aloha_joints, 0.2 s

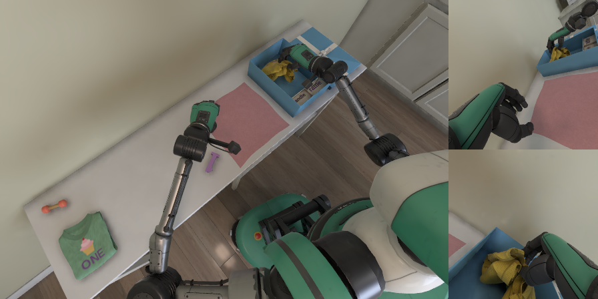R joints 38 23 -14 95 28 -45 2, 695 -196 93, 52 13 -84, 81 21 54, 2, tips 16 41 122, 21 58 125, 4 57 125, -13 53 122, -27 55 109. L joints 53 69 -36 120 73 -49 10, 538 186 164, 25 -19 -95, -78 54 -32, 30, tips 15 -24 125, 21 -69 126, 4 -70 125, -12 -70 122, -27 -72 109. Torso joints 198. Base. Camera 236 293 759, 30 -15 -94, -42 -91 1
[0.922, 1.204, -0.634, 2.102, 1.272, -0.861, 0.172, 0.32, 0.015, -0.024, 0.125, 0.021, -0.069, 0.126, 0.004, -0.070, 0.125, -0.012, -0.070, 0.122, -0.027, -0.072, 0.109, 0.661, 0.408, -0.244, 1.651, 0.482, -0.793, 0.037, 0.02, 0.016, 0.041, 0.122, 0.021, 0.058, 0.125, 0.004, 0.057, 0.125, -0.013, 0.053, 0.122, -0.027, 0.055, 0.109, 0.198, 0.000, 0.000, 0.000]

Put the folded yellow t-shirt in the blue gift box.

[0.922, 1.204, -0.634, 2.102, 1.271, -0.861, 0.172, 0.32, 0.015, -0.023, 0.125, 0.021, -0.069, 0.126, 0.004, -0.069, 0.125, -0.012, -0.070, 0.122, -0.027, -0.072, 0.109, 0.601, 0.418, -0.233, 1.679, 0.481, -0.756, 0.038, 0.00, 0.016, 0.051, 0.118, 0.021, 0.051, 0.122, 0.004, 0.054, 0.124, -0.013, 0.054, 0.122, -0.028, 0.055, 0.109, 0.198, 0.000, 0.000, 0.000]
